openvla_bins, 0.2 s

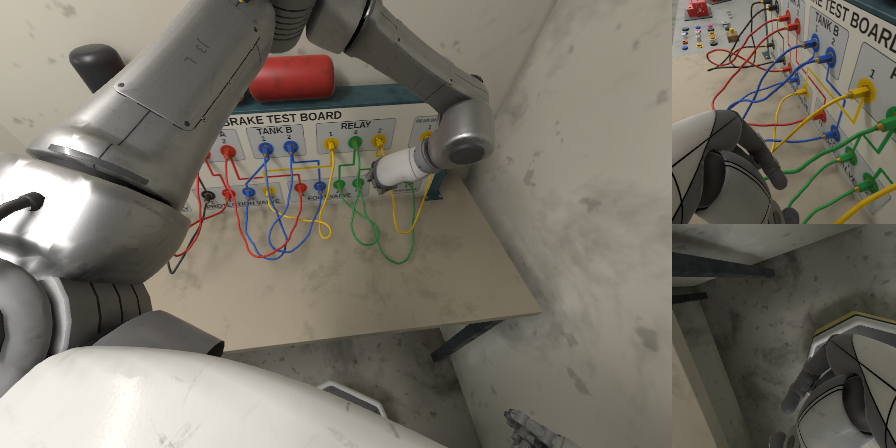R 321 353 480, -64 -42 64, 26 67 70, 9, tips 17 33 122, 18 69 124, 7 47 80, -11 44 71. L 129 -109 626, 15 13 98, 98 -18 -12, 9, tips 17 -33 122, 18 -69 124, 7 -47 80, -11 -43 72. Base. Head 22 52. Camera 696, 0 -62 -78

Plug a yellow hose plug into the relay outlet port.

128 128 128 128 128 128 23 128 128 128 128 128 128 128 128 128 128 128 128 121 159 112 127 135 136 56 127 134 128 127 123 128 128 128 128 128 128 128 128 128 128 128 128
